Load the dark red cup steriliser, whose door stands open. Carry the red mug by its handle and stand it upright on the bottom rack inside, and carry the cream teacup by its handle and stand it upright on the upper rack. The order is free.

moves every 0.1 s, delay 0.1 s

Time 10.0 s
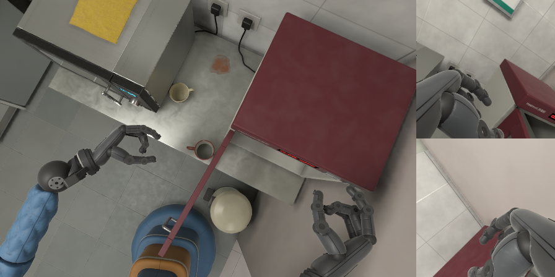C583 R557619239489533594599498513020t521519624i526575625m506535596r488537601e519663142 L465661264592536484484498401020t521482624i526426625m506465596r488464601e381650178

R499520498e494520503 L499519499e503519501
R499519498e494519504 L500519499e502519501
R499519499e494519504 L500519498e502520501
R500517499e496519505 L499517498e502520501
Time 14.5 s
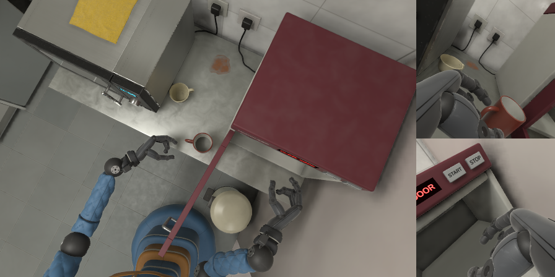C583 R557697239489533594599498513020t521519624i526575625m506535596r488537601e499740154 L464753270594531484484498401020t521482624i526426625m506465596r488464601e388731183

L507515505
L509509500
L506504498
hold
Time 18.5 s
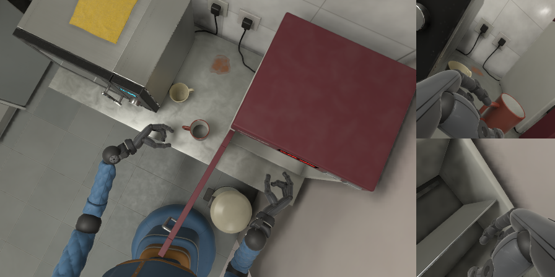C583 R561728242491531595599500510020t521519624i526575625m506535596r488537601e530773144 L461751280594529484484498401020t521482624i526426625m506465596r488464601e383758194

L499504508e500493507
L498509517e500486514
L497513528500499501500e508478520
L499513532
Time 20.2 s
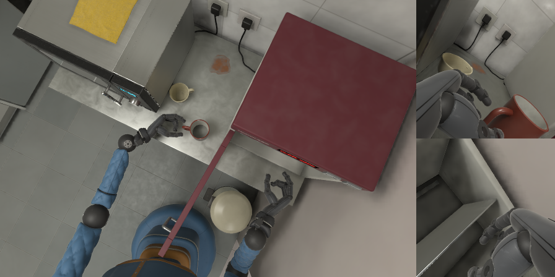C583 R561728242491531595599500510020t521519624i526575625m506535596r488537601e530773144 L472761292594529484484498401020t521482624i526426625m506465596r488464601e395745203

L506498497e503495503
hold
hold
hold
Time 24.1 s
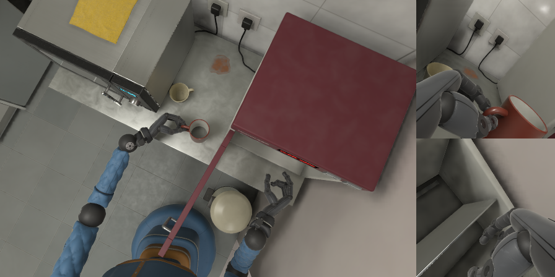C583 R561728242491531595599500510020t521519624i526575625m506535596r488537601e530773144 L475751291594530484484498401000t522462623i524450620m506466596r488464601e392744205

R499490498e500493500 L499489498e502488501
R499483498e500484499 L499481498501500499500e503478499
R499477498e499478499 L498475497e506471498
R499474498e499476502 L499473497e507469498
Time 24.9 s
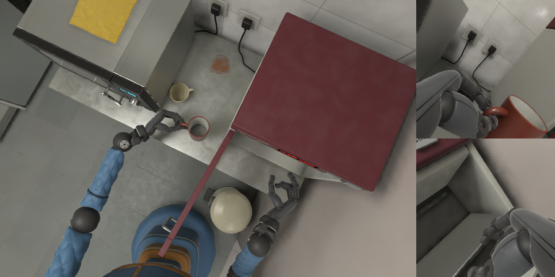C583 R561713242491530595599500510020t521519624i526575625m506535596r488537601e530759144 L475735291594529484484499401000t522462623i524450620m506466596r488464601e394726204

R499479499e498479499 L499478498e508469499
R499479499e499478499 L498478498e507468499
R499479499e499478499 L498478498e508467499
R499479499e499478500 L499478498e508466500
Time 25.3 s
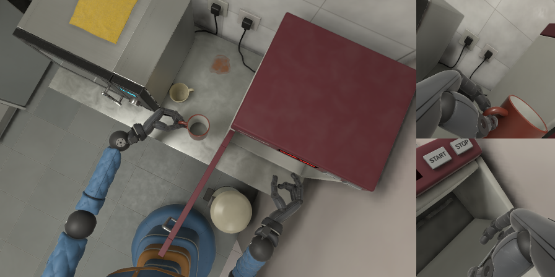C583 R561704242490530595599500510020t521519624i526575625m506535596r488537601e529750143 L475726291594529484484499401000t522462623i524450620m506466596r488464601e396713203

R499479500e499478500 L499479498e508466500
R499481500e498479499 L498481498e509465500
R499486499e497481496 L499486497499500500500e512461501
R499494499e498489497 L499492497e510473502
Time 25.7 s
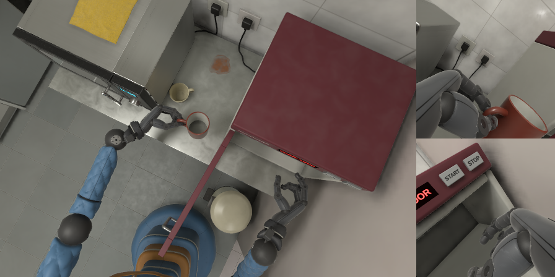C583 R561696242491530595599500510020t521519624i526575625m506535596r488537601e529740142 L475718292594529484484499401000t522462623i524450620m506466596r488464601e399699203

hold
L498499498
hold
hold
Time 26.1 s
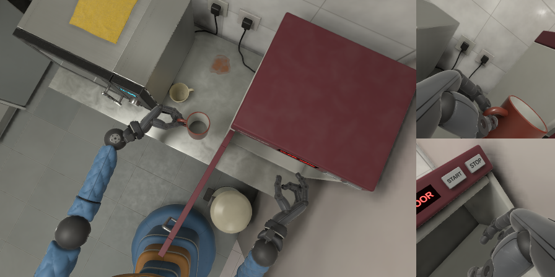C583 R561695243490530595599500510020t521519624i526575625m506535596r488537601e528737141 L476717292594530484484498401000t522462623i524450620m506466596r488464601e401693203

L498490495500501499500
L498483494500503499500
L498474492501505500500e490495504
L499465491501506500500e487492506
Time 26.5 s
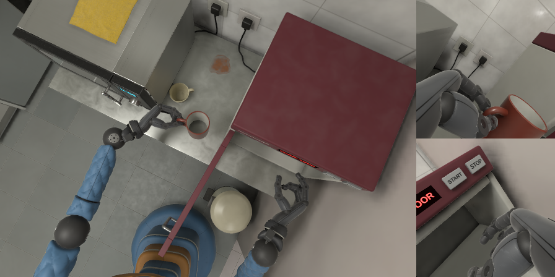C583 R561695242491530595599500510020t521519624i526575625m506535596r488537601e528737141 L476714291594529482482498402000t522462623i524450620m506466596r488464601e400693203

L500458490500506500500e489487507
L501453491500506500500e494483507
L502450493501504500500e497480507
L503451495500502500500
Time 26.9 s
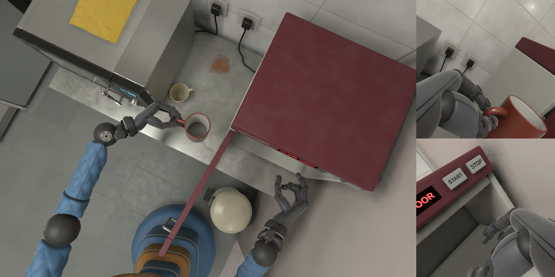C583 R561695242491530595599500510020t521519624i526575625m506535596r488537601e528738141 L476695288591531473472499404000t522462623i524450620m506466596r488464601e394687206

L503450497500500500500
L504450499500497500500
L505451502499494499500
L506451505499491499500
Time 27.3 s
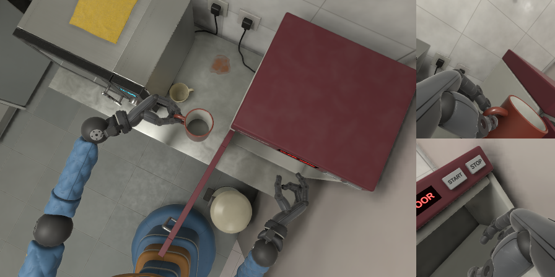C583 R561695242491530595599500510020t521519624i526575625m506535596r488537601e528737141 L479676288591532474473499404000t522462623i524450620m506466596r488464601e394679208

L508453507499489500500
L509453508499487499500
L509456508499485499500
L509458509499484499500e512463496
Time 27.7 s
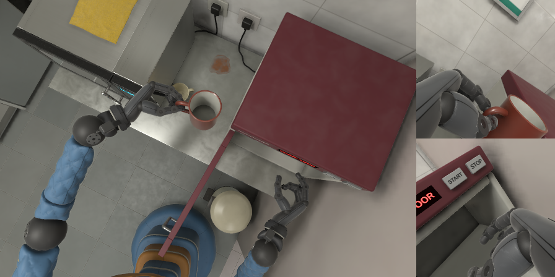C583 R561695242491530595599500510020t521519624i526575625m506535596r488537601e528737141 L483654293595531491492497400000t522462623i524450620m506466596r488464601e398664209

L510459507499483499500e513457494
L511458504499483500500e521457489
L512461498499484500500e527462485
L514464491500485499500e523467484
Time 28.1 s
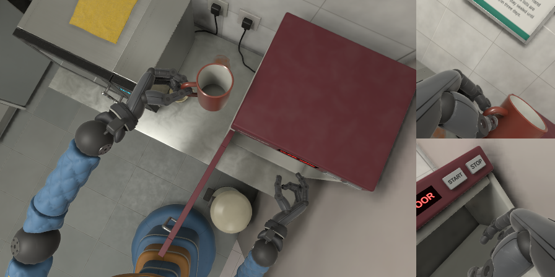C583 R561694242491530595599500510020t521519624i526575625m506535596r488537601e528737141 L489636297594532514517496401000t522462623i524450620m506466596r488464601e406646205

L513472485500488499500e513475488
L511479478500491499500
L511489471500493500500
L512496466501495500500
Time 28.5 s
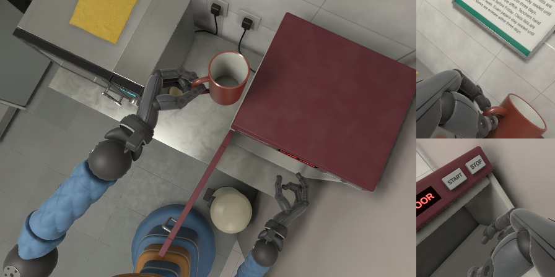C583 R561694242491530595599500510020t521519624i526575625m506535596r488537601e528737141 L495626292590532529532496405000t522462623i524450620m506466596r488464601e408638202

L519501465501497500500
L525505468
L531506478500499500500e526500489
L532506490
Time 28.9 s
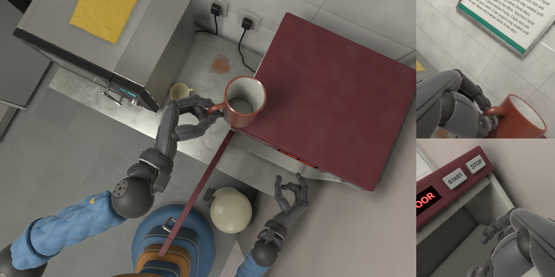C583 R561695242491530595599500510020t521519624i526575625m506535596r488537601e528738141 L506628278588533534537498407000t522462623i524450620m506466596r488464601e410634199

L527505498
L519505503
L510503503
L504501500501500499500
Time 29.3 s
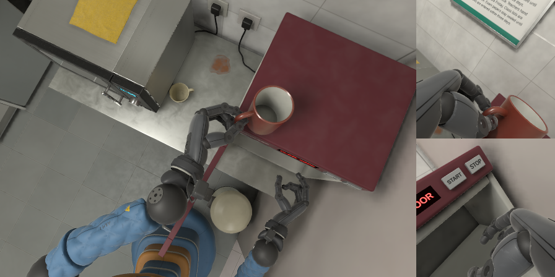C583 R561695243491530595599500510020t521519624i526575625m506535596r488537601e528738141 L517631278588533534537498407000t522462623i524450620m506466596r488464601e426638192

L500499498
L498498498501499499500
L497498498
hold
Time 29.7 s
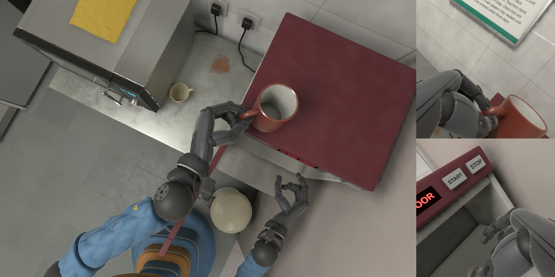C583 R561695242491530595599500510020t521519624i526575625m506535596r488537601e528738141 L518631279588533535538499407000t522462623i524450620m506466596r488464601e427639191

hold
L497502502501500498500
L496507506502500497500
L496513507503500496500e495508507
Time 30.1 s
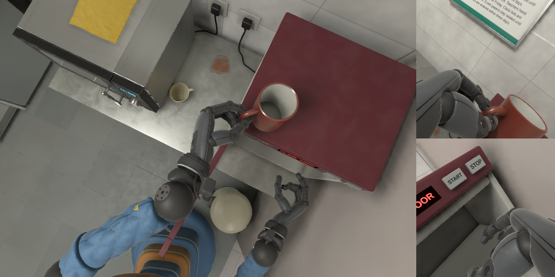C583 R561695242491530595599500510020t521519624i526575625m506535596r488537601e528738141 L518631279588532536538499407000t522462623i524450620m506466596r488464601e428639192

L496516506503500495500e492508509
L496517502
L497515498501500498500
L497509497
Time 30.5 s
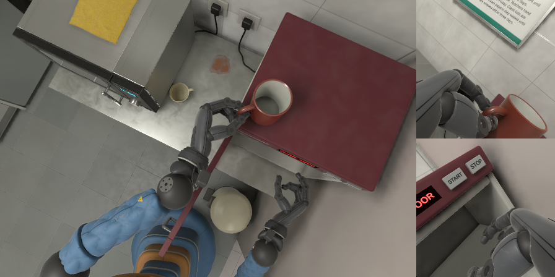C583 R561695243491530595599500510020t521519624i526575625m506535596r488537601e528737141 L518639282589526537538500407000t522462623i524450620m506466596r488464601e424643195

L497505497
Le500508502
hold
hold
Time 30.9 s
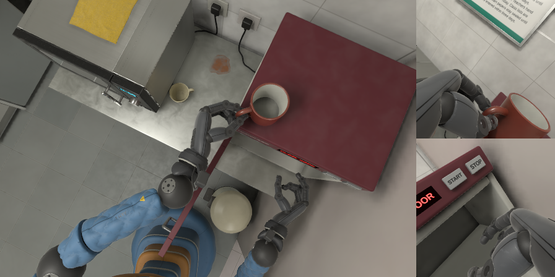C583 R561695242491530595599500510020t521519624i526575625m506535596r488537601e528737141 L518642282589525537538500407000t522462623i524450619m506466597r488464601e422644197

hold
Lt501498498i501490504m500499498
Lt501519500i501490502m500498497
Lt503519500i501492501m500498496
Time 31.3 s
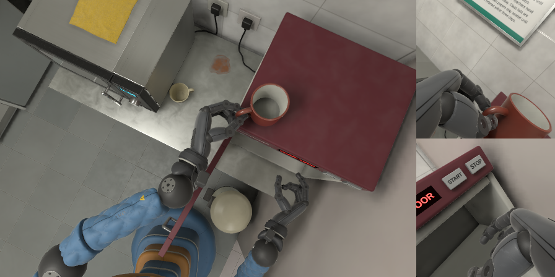C583 R561695242491530595599500510020t521519624i526575625m506535596r488537601e528738141 L518642282589525537538500407000t522462622i524449620m506465597r488464601e422645197

Lt503522500i501492500m500499497
L498499498t499513500i501488502m500500501
Lt497504501i501485503m500501502
Lt497499501
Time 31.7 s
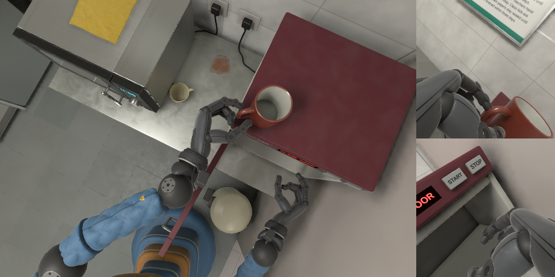C583 R561695242491530595599500510020t521519624i526575625m506535596r488537601e528738141 L518642282589525537538500407017t525483622i525437622m506464593r488464601e422645197

Lt498497501m500501501
Li500498501
hold
hold
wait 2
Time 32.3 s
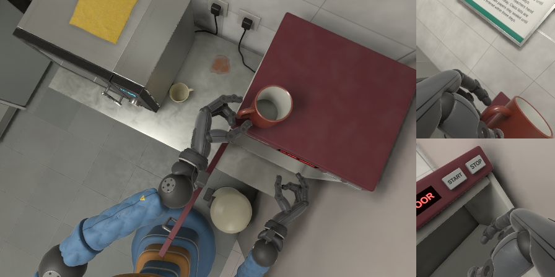C583 R561695242491530595599500510020t521519624i526575625m506535596r488537601e528738141 L518642282589525537538500407021t521482624i526425625m506465596r488464601e422645197

L497499498
hold
L497499498
hold
hold
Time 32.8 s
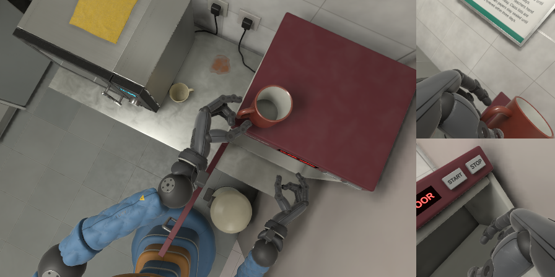C583 R561695242491530595599500510020t521519624i526575625m506535596r488537601e528738141 L518642282589525537538500407020t521482624i526425625m506465596r488464601e421645197

L492499497
L485499496
L474499496
L466499495500501501500e458501518
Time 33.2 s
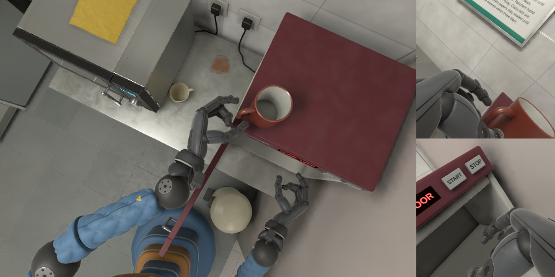C583 R561695242490530595599500510020t521519624i526575625m506535596r488537601e528738141 L515643282589525537538500408020t521482624i526425625m506465596r488464601e417644200

L463504498502502507500
R497497499 L465512501505502512500
R492489500499500497500 L471516503506503515500
R483479502497500494500 L476517504506503517500
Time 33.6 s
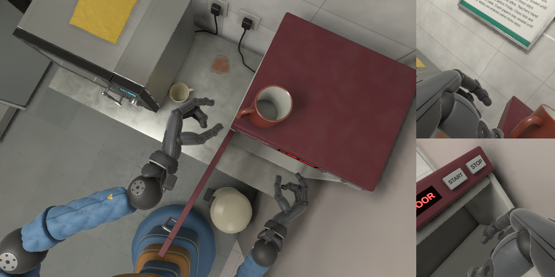C583 R560694242491530595599499510020t521519624i526575625m506535596r488537601e528737142 L498647281586535536535509407020t521482624i526425625m506465596r488464601e396644207

R473468504495501490500 L478516505506503517500
R466460506494502487500 L479515505506503516500e487493500
R464455508494502486500e501477541 L480515505506503516500
R465455508494502486500e507471542 L481515506506503516500
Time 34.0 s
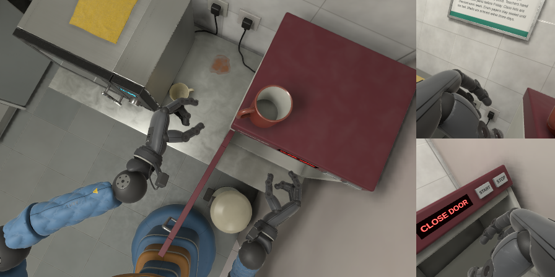C583 R548680245498538592598483509020t521519624i526575625m506535596r488537601e527730157 L489655284577552537527526407020t521482624i526425625m506465596r488464601e389641207

R467456510493502486500e509465542 L482516506506503516500
R468456511493502486500e503461542 L481513507507502516500
R469456512492502486500e496459540 L481514508507502516500
R471456514491503485500 L481515508506502516500
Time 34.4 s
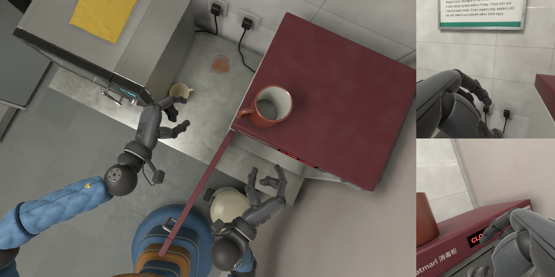C583 R536663249509546588594466508020t521519624i526575625m506535596r488537601e529718171 L482662287565565539516538409020t521482624i526425625m506465596r488464601e386640207

R474457517491504485500 L481514509506502516500
R477459518491504486500 L482514509507502516500
R481461520491505486500 L482514510507502516500
R484463522491505485500 L481514510507502516500
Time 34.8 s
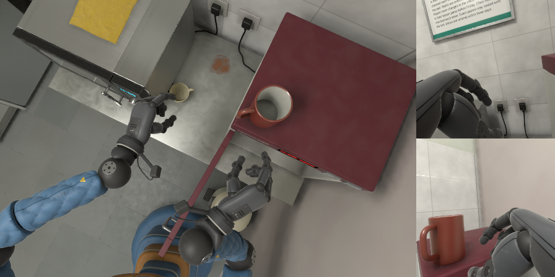C583 R525645256526554580584446509020t521519624i526575625m506535596r488537601e524698186 L473670292549575544502550413020t521482624i526425625m506465596r488464601e384640207

R489466523490506486500e490456516 L482513510507502516500e502499500
R493469524490507487500 L482513511506502515500
R497471526490507487500 L483513511506501516500e502509503
R498474527490506487500 L482514511507501516500e500511503
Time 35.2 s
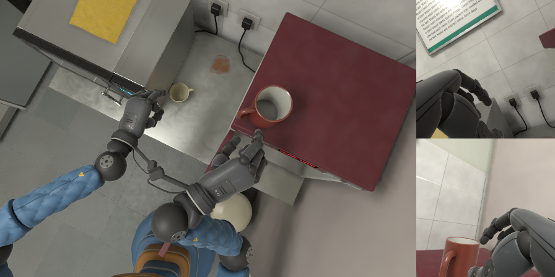C583 R520629268549558566570429511020t521519624i526575625m506535596r488537601e516673195 L463677298529581551484557419020t521482624i526425625m506465596r488464601e383640207

R499476527491506488500 L485511509506501512500e500510503
R499478526491507488500 L490506506503501508500e500509502
R499481523492506489500e477458499 L495502502502501504500
R500487521493505491500e478459495
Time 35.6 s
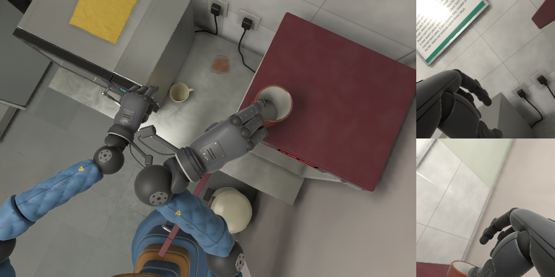C583 R520618280566555550556419515020t521519624i526575625m506535596r488537601e507655195 L457682302516581556473559424020t521482624i526425625m506465596r488464601e382643208

R501493515495503493500e478469495 L500498498500500500500
R500501509497502496500e480483495 L501498497
R500504505499500498500e488491499
Re496498500
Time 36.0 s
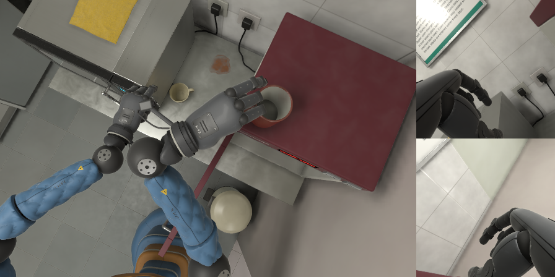C583 R521616286574552543550415518020t521519624i526575625m506535596r488537601e500646194 L457682302516581557473559424020t521482624i526425625m506465596r488464601e382643208

R502502498
R500499497500500500500
hold
R499499497
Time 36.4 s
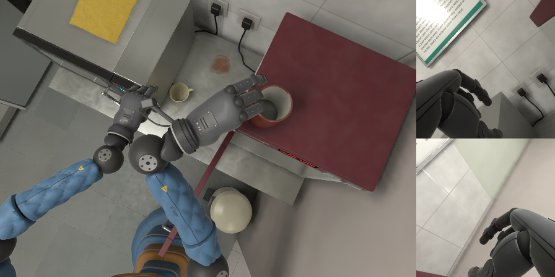C583 R521617287574552543549415518020t521519624i526575625m506535596r488537601e500646194 L457682302516581557473559424020t521482624i526425625m506465596r488464601e382643208

hold
hold
R501499497
R501499496
R502499495 L502499499
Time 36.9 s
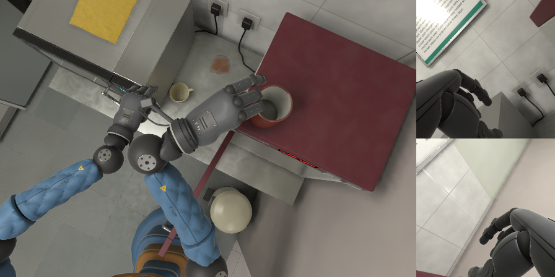C583 R521617287574552543549415518020t521519624i526575625m506535596r488537601e500646194 L457682302516581557473559424020t521482624i526425625m506465596r488464601e382643208

hold
hold
hold
hold
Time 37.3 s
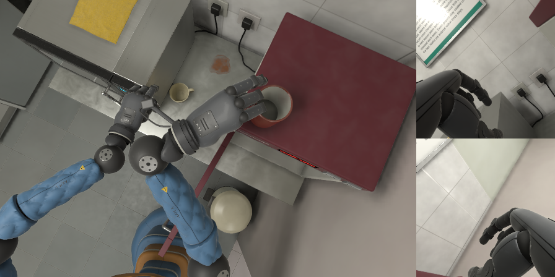C583 R521617286574552543549415518020t521519624i526575625m506535596r488537601e501647194 L458682302516581557473559424020t521482624i526425625m506465596r488464601e383643208

R501500491499500500500
R502503485497500501500e517507502 Le504502501
R502511485497501501500e518511502
R501518487498501500500e516518502
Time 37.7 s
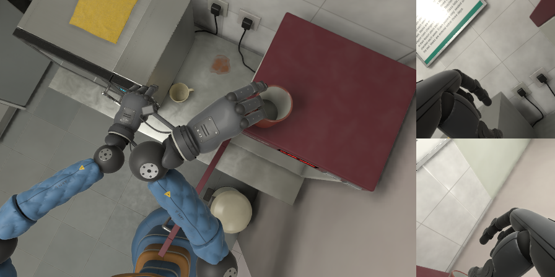C583 R522619282574553541550416521020t521519624i526575625m506535596r488537601e507650195 L458682302516581557473559424020t521482624i526425625m506465596r488464601e383643208

R501523490e514521503
R502523492501500501500
R505517488503500502500
R509511483505500502500t499495501
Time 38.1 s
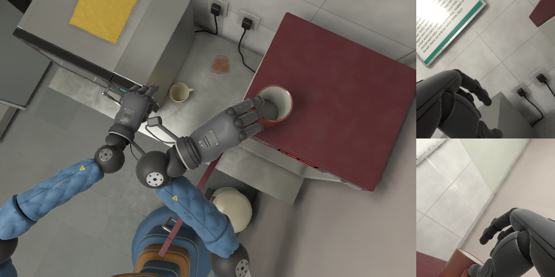C583 R522628278573553542550416519015t522523623i526575625m506535596r488537601e515660195 L458682302516581557473559424020t521482624i526425625m506465596r488464601e383643208

R513506480508499503500t498490502
R515502479511499504500t498488502
R516500480513499504500t499492501
R516499482514499505500t500501500
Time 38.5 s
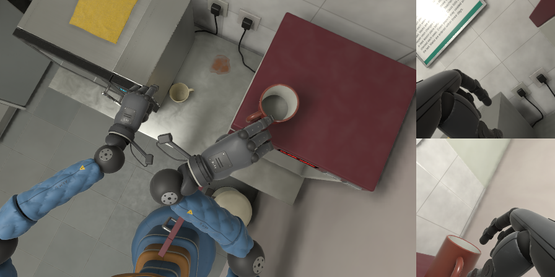C583 R528631271570551550554416509026t520513625i526575625m506535596r488537601e524667194 L458682302516581557473559424020t521482624i526425625m506465596r488464601e383643208

R517500485514499505500t501506499
R517500487513499505500t501507499
R514499488511499504500
R507497488509499504500
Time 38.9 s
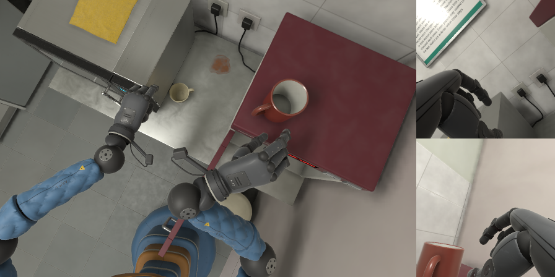C583 R536631265565544562561421492021t521517624i526575625m506535596r488537601e534675190 L458682302516581557473559424020t521482624i526425625m506465596r488464601e383643208

R498495484506499504500e497511499
R491495479505497504500e492516500
R493503477506494507500e492527497
R500512477509492511500e497532493
